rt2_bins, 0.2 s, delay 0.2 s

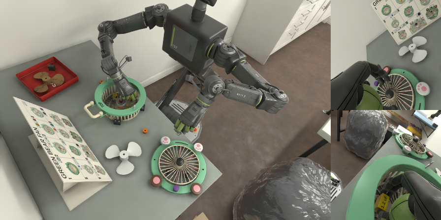R 410 -58 37, -16 1 -99, 6 100 0, 28, tips 15 24 124, 24 67 125, 6 67 125, -10 43 56, -22 42 51. L 439 316 199, 1 0 -100, -100 0 -1, 52, tips 15 -13 124, 24 -80 125, 6 -80 125, -10 -41 66, -22 -39 60. Base. Camera 921 536 962, -50 -35 -79, -68 72 12

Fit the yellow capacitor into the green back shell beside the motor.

0 128 129 131 128 128 128 219 128 128 128 128 128 128 128 128 128 128 128 128 128 128 128 128 128 128 128 128 128 116 128 128 128 128 128 128 128 128 128 128 128 128 128 128 128 128 128 128
